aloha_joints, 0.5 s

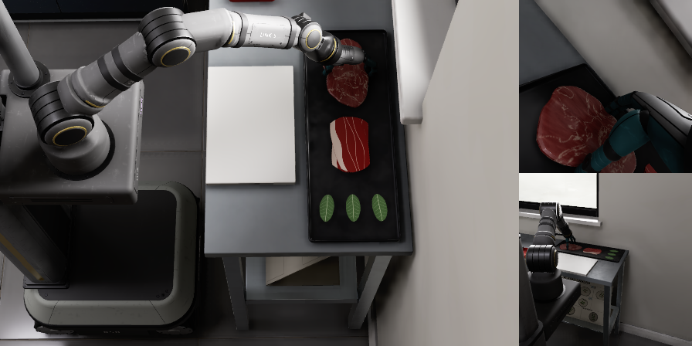R joints -23 54 -1 73 -35 20 49, 629 209 14, 2 -1 -100, 100 6 2, 81, tips 12 -13 102, 18 79 105, 3 88 104. Torso joints 550. Base. Camera 465 -720 1707, -2 38 -93, 100 1 -2
[-0.398, 0.937, -0.009, 1.278, -0.618, 0.352, 0.855, 1.00, 0.012, -0.013, 0.102, 0.018, 0.079, 0.105, 0.003, 0.088, 0.104, 0.550, 0.000, 0.000, 0.000]

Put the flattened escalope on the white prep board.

[-0.382, 0.941, 0.012, 1.270, -0.608, 0.371, 0.834, 0.90, 0.013, -0.011, 0.104, 0.018, 0.079, 0.105, 0.003, 0.069, 0.105, 0.550, 0.000, 0.000, 0.000]
